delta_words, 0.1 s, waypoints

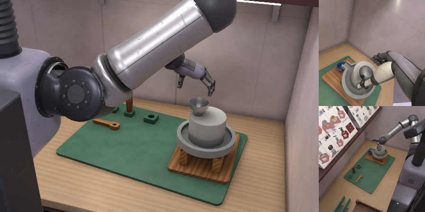R 114 498 940, 12 94 33, 97 -4 -23, 76, tips 13 -5 105, 18 84 105, 3 84 106, -11 84 102. Base. Camera 764, 1 52 86, 100 -2 0

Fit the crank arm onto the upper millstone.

R left 68 down 38 away 45 tipnear 2 ccw 20t500500500i500501500m500500500r500500500 B500500500
